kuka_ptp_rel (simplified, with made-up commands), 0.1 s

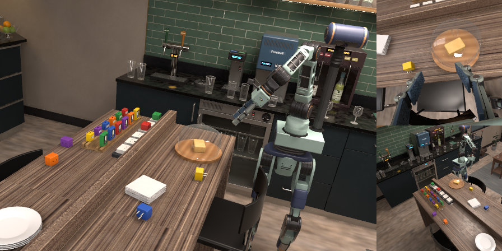R joints 22 13 0 96 -37 58 79, 468 -334 257, 6 -57 -82, -100 -9 -1, 74. Torso joints 451. Base. Camera 2054 -271 842, -91 -17 -39, -23 97 12

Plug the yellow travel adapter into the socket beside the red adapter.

PTP_REL {A1 0.07, A2 3.52, A3 -0.16, A4 -3.82, A5 0.24, A6 0.09, A7 -0.43}
